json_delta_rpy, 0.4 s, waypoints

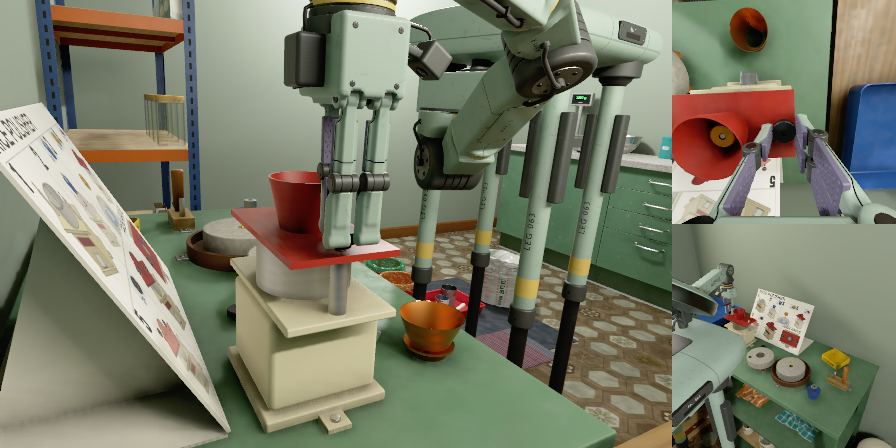R 740 309 1044, 0 0 -100, 24 97 0, 28. Base. Camera 965 590 1135, -60 -76 -26, -79 61 5

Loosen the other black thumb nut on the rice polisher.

{"arm": {"position": {"x": 0.2, "y": 1.0, "z": 1.0}, "rotation": {"roll": 0.0, "pitch": 0.0, "yaw": -13.0}, "grip": 0.36}, "base": {"forward": 0.1, "left": 0.0, "turn_left": 0.0}}
